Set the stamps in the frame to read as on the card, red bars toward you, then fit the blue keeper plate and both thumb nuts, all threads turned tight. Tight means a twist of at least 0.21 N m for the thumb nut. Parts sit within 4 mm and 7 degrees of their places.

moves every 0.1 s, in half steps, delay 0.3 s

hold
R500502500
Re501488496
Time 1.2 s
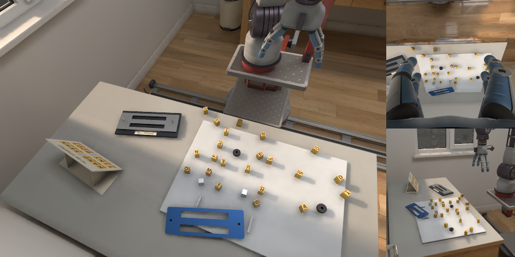C554 R562605385501600499592499461126t518426647i518574647m482574647r482426647e565521477

Re503478493
Re503472493
R500500500e503478493
Re502488498
hold
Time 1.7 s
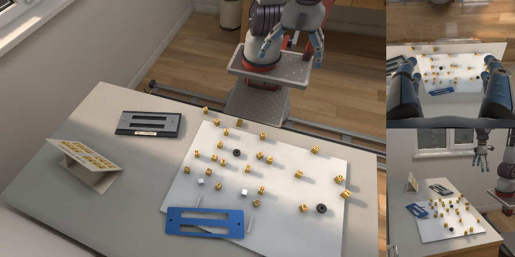C554 R562605385501600499592499461126t518426647i518574647m482574647r482426647e565519476

hold
hold
R489504494
R474510488
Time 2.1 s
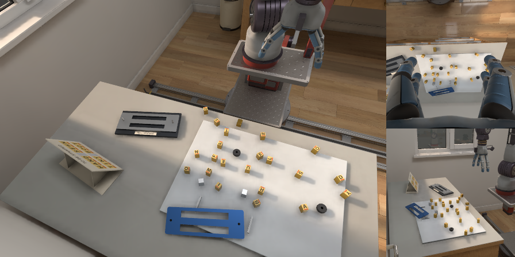C554 R562605385501600499592499461126t518426647i518574647m482574647r482426647e565516475

R452520477
R437524471
R435526469502500502500
R443522474
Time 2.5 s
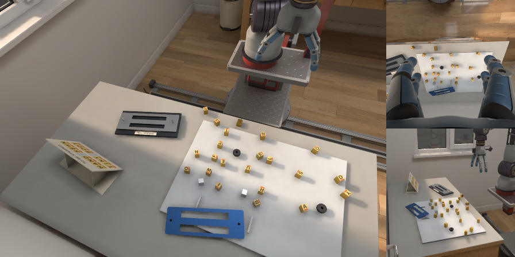C554 R557607382501600499592499461126t518426647i518574647m482574647r482426647e565516472

R459516480
R474510488
R487504494
R495502497
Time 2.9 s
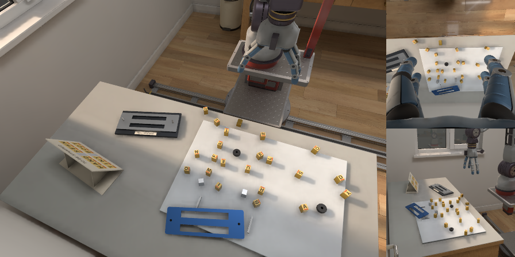C554 R545612376500600500592500461126t518426647i518574647m482574647r482426647e564516462

hold
hold
hold
Rt500486493i500513494m500498500r500502500
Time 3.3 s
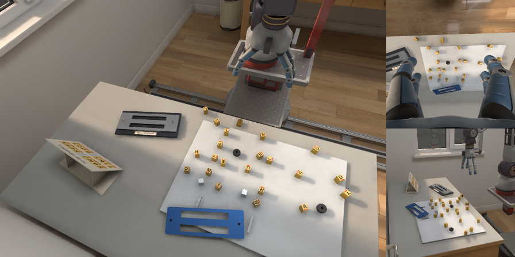C554 R543612375500600500592500461126t518426647i518574647m482574647r482426647e563516461

Rt500478487i500517492m500484505r500516505
Rt500478485i500516491m500482505r500518505
Rt500487490i500516489m500482504r500518504
Ri500513490m500482503r500518503
Ri500512491m500482502r500518502
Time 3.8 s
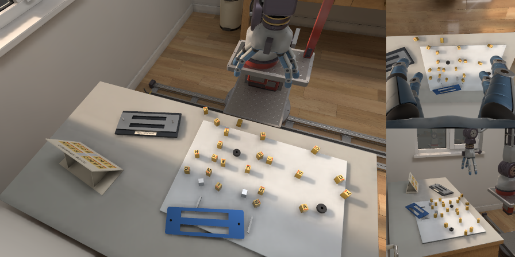C554 R543612375500600500592500461126t518410638i518586641m482566649r482434649e563516461

Ri500507494m500482501r500518501
Rm500485500r500515500
Rm500489499r500511499
Rm500492498r500508498
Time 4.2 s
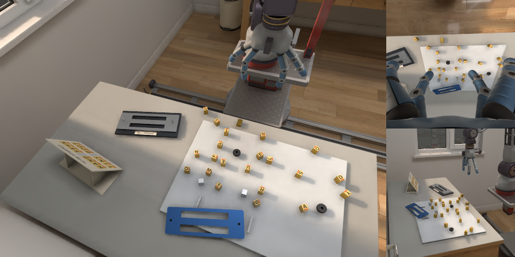C554 R543612375500600500592500461126t518402631i518602630m482544653r482456653e563516461

Rm500494498r500506498
Rm500494498r500506498
Rt500515511m500498498r500502498
Rt500504503m500494497r500506497
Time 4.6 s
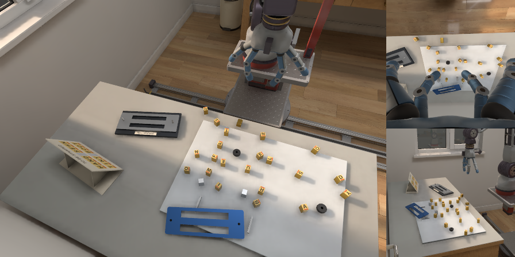C554 R543612375500600500592500461126t518401631i518603628m482529651r482471651e563516461

Rt500497498m500494497r500506497
Rt500492494m500494497r500506497
Rt500496497
Rt500498499
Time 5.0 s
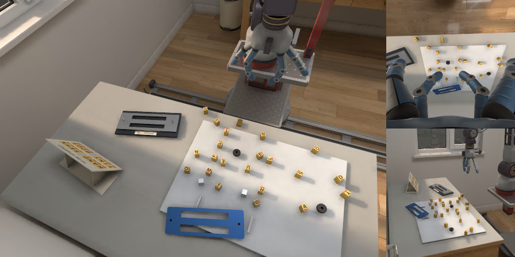C554 R543612375500600500592500461126t518407635i518604628m482523648r482477648e563516461

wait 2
Rt500498498
Rt500497498
Rt500498498
Rt500500499
hold
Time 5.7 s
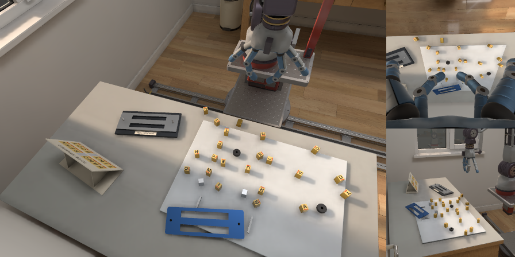C554 R543612375500600500592500461126t518401631i518604628m482520646r482480646e563516461

R498502502t500502501
R495510505500506500500
R487520510500512500500t500502501
R475538520500520500500
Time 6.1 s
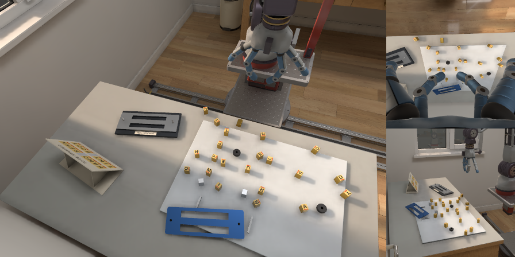C554 R543612375500600500592500461126t518399629i518604628m482520646r482480646e563516461

R464552530500528500500
R459564537500536500500
R455568537500538500500
R453572537500538500500
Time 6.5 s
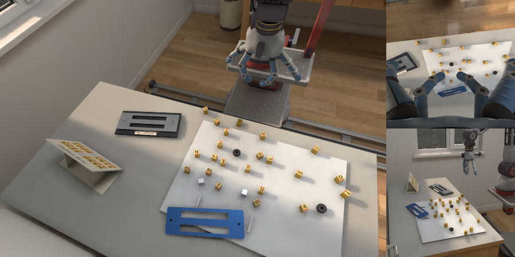C554 R539618378500600500587500451126t518402631i518604628m482520646r482480646e563516461

R451572538500540502500
R451570538500540502500
R453570537500538502500
R453572537500538500500
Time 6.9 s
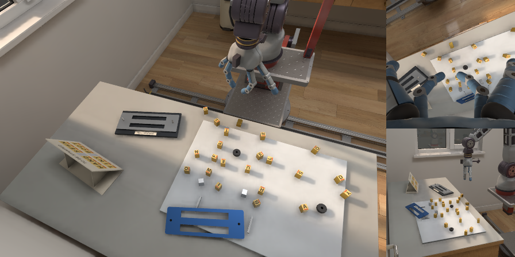C554 R528635387501600500568500427126t518402631i518604628m482520646r482480646e560517456

R451572538500540500500
R451572538500540502500
R451570536500538502500
R452570533500536502500
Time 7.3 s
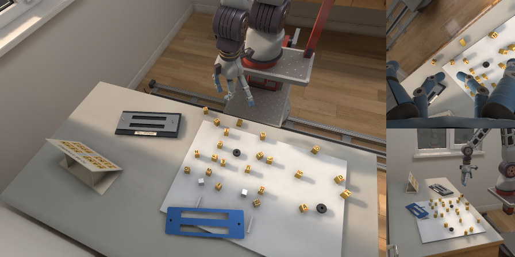C554 R518650395501600500544500410126t518402631i518604628m482520646r482480646e552518448

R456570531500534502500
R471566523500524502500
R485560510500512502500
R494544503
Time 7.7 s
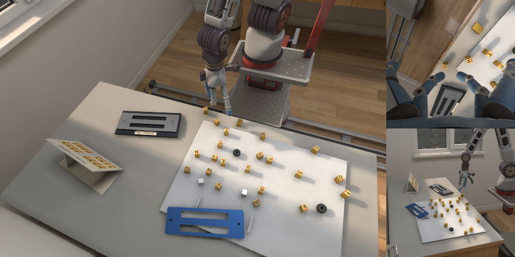C554 R509663401501600500522500402126t518402631i518604628m482520646r482480646e544521442

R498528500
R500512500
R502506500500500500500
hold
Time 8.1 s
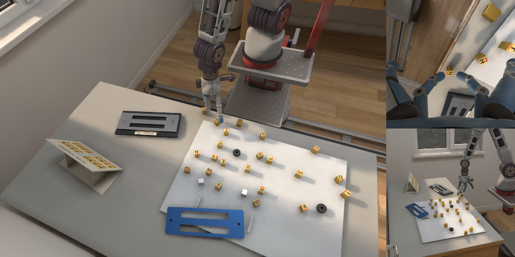C554 R505674403500600500513500401126t518402631i518604628m482520646r482480646e534526433

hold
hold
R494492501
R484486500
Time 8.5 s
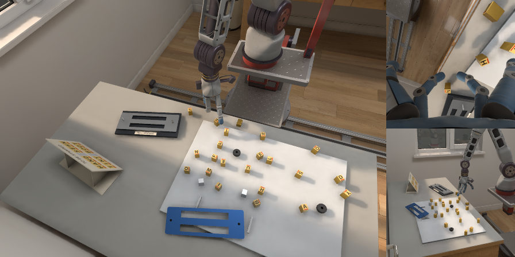C554 R506675403500600500513500401126t518402631i518604628m482520646r482480646e532527432

R464488501
R443496500
R440502503500502500500
R448504502
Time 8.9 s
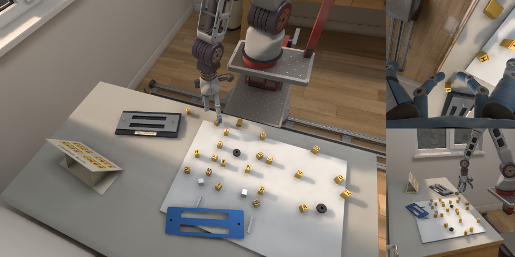C554 R502673403500600500513500401126t518402631i518604628m482520646r482480646e532527434

R468508501
R486514500500500500500
R496510501
R498504500
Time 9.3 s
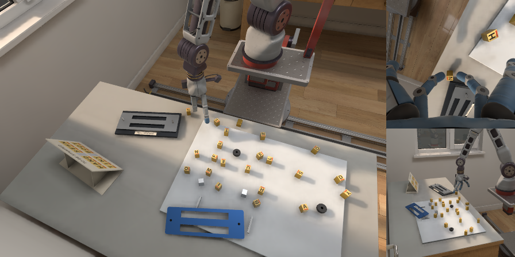C554 R492674403500600500513500401126t518402631i518604628m482520646r482480646e526529433

hold
hold
hold
R498492500
R492486499
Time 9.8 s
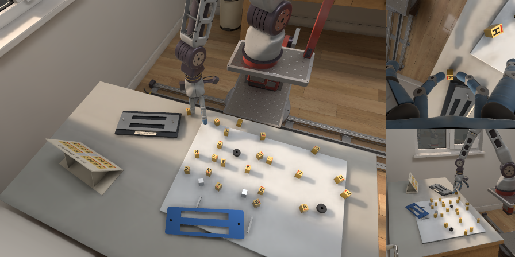C554 R491676403500600500513500401126t518402631i518604628m482520646r482480646e525530433

R480490501
R472500500
R478508499500498500500
R490512500
R498508500
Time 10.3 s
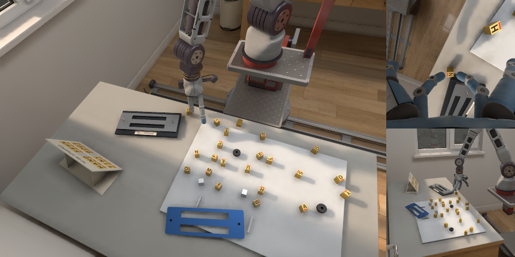C554 R488674403500600500513500401126t518402631i518604628m482520646r482480646e524530434

hold
hold
hold
hold
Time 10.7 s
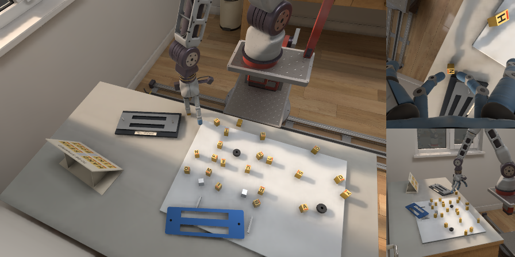C554 R486675403500600500513500401126t518402631i518604628m482520646r482480646e522531433

R500506500
R500512500
R502520500
R502522500
R500520500
R500514500
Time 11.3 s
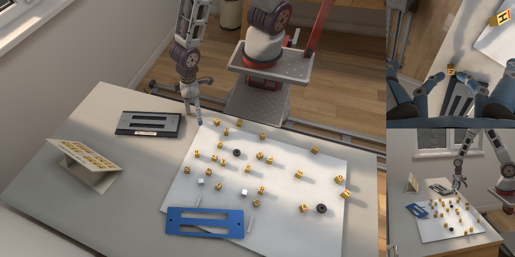C554 R486677403500600500513500401126t518402631i518604628m482520646r482480646e521532432

R500508500
hold
hold
Rm500491500r500509500
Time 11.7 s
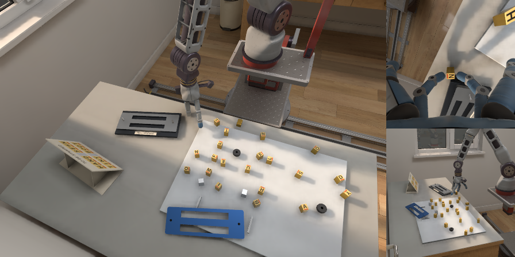C554 R486681403500600500513500401126t518402631i518604628m482520646r482480646e519534430

Rm500492501r500508501
Rm500492500r500508500
Rm500491499r500509500
Rm500490499
Rr500510499
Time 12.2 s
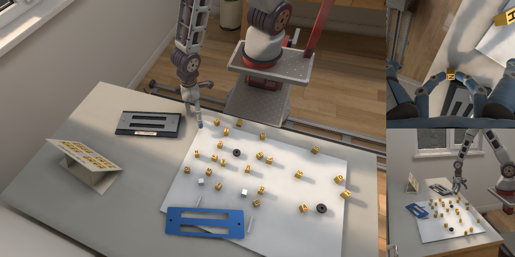C554 R486681403500600500513500401126t518402631i518604628m482515648r482484648e519534430

Rm500489498r500512497
hold
hold
R500490500
R500474500500502500500
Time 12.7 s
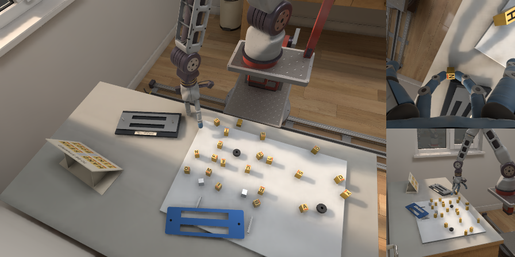C554 R486680403500600500513500401126t518402631i518604628m482514649r482485650e519534430

R498450498500510500500
R493434495500524500500
R486444488500548500500
R479468481500572500500
R477488479502584500500
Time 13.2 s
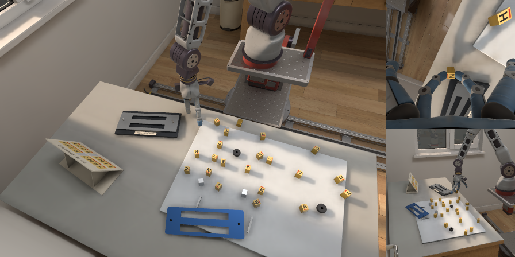C554 R486673403500600500508500400126t518402631i518604628m482515650r482485650e525529435

R473496480500586500500
R471500480500584500500
R469500482500584500500
R469500484500586502500
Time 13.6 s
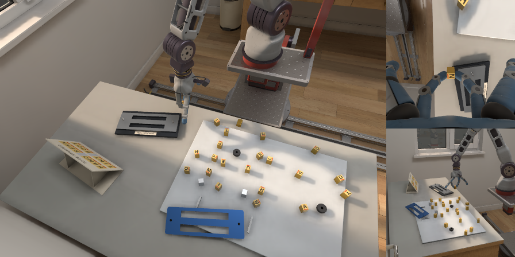C554 R482667400500600500465500406126t518402631i518604628m482515650r482485650e526529435

R468500487500586502500
R466500487500586502500
R464500489500584502500
R466500491500584502500
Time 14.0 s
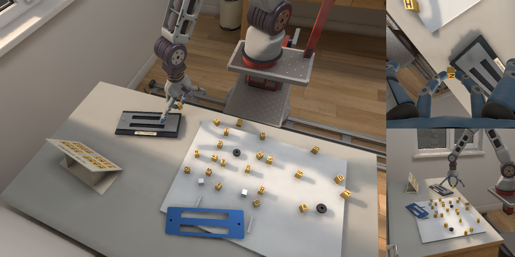C554 R476667396500600500417500444126t518402631i518604628m482515650r482486650e522531433

R467500493500586500500
R465500495500586500500
R465498497500586502500
R467500499500584502500
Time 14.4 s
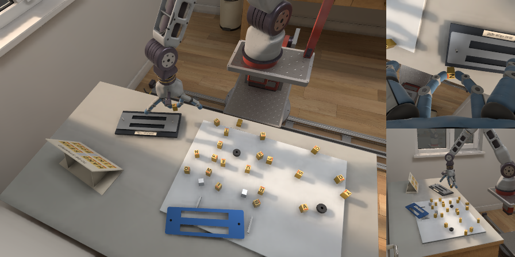C554 R469667394500600500400500502126t518402631i518604628m482515650r482486650e518533431

R470500501500584502500
R470500503500586502500
R470500504500586502500
R472502504500584500500
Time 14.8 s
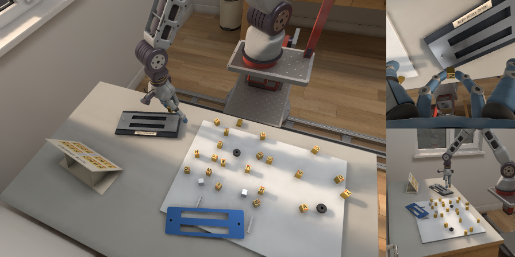C554 R462667393500600500420500560126t518402631i518604628m482515650r482485650e514536431

R477502506500580500500
R481506505500568500500
R486508504500554502500
R492514501500534502500
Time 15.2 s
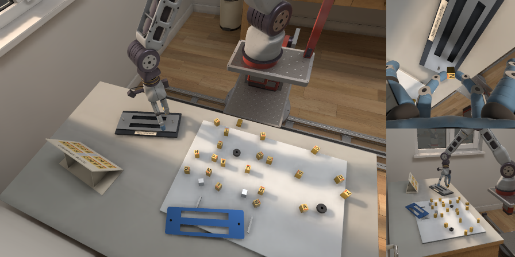C554 R455667393500600500477500597126t518402631i518604628m482515650r482485650e510538431

R498518500500516500500
R498514500
hold
R500498500500500500500
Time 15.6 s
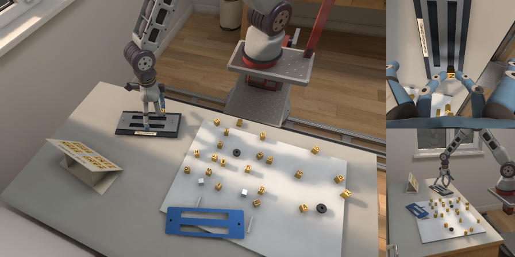C554 R453669394499600500509500600126t518402631i518604628m482515650r482486650e509540431

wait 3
R500502500
R498506500502500502500
R496510501
R494512501502502502500
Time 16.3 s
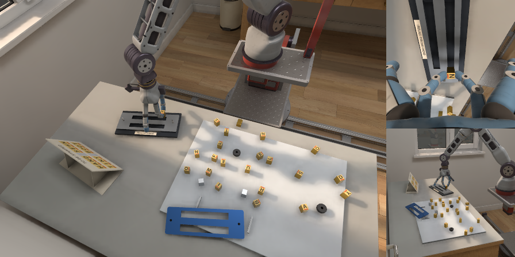C554 R452671394500600500512500599126t518402631i518604628m482515650r482486650e508541430

R494510501
R496510501
R498508500
R500508500
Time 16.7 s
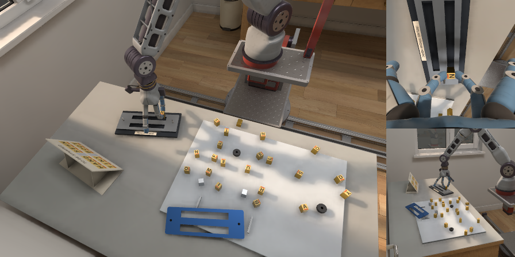C554 R452672394499600501512499599126t518402631i518604628m482515650r482486650e507542429

R502508500
R502510500
R502510500
R504508499502500500500
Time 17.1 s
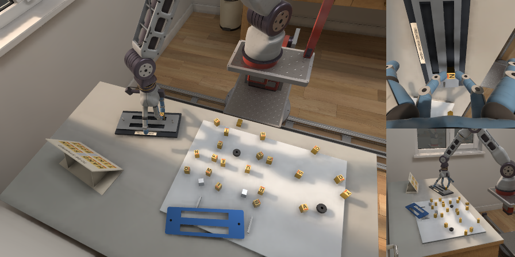C554 R451674394499600501513499599126t518402631i518604628m482515650r482485650e505543429

R506504499
R506502499
hold
hold
